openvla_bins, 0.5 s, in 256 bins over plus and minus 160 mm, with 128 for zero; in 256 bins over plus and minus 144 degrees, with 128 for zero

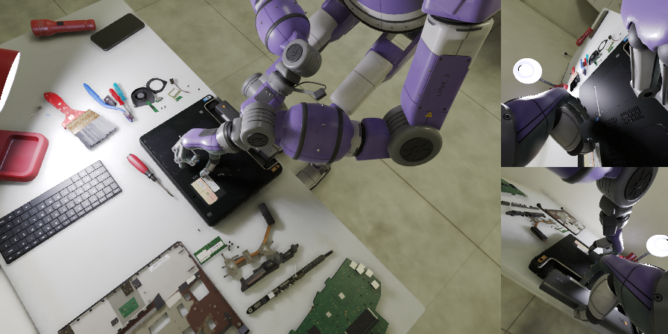R 5 -83 903, -21 51 83, -75 46 -47, 39, tips 13 19 124, 24 72 126, 6 73 125, -10 43 56. L -131 -1 833, -32 71 63, 87 48 -10, 36, tips 14 -21 124, 23 -72 125, 7 -72 125, -10 -40 66. Base. Camera 788, 8 -45 -89

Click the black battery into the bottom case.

129 128 130 128 128 128 65 125 106 139 130 139 131 128 139 133 128 128 128 128 129 129 128 128 128 95 128 128 128 127 127 128 128 128 128 128 128 128 128 128 128
